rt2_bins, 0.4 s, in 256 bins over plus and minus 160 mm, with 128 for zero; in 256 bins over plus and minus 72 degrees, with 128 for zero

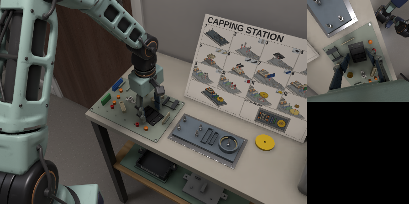R 431 -228 31, 1 0 -100, -68 73 -1, 65. Base. Camera -205 -255 775, 67 1 -74, -5 -100 -6

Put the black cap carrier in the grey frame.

0 128 128 121 128 128 128 136 128 128 128
